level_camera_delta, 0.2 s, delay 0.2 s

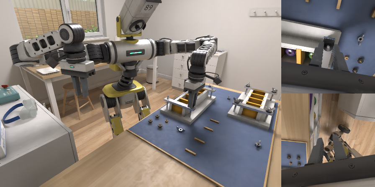R -219 251 537, 0 100 0, -93 0 36, 22. L 238 350 638, 0 100 0, -68 0 -73, 21. Base. Camera 452, 0 42 91, 100 -1 0

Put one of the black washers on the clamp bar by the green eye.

L500503500500500500480 B500500500
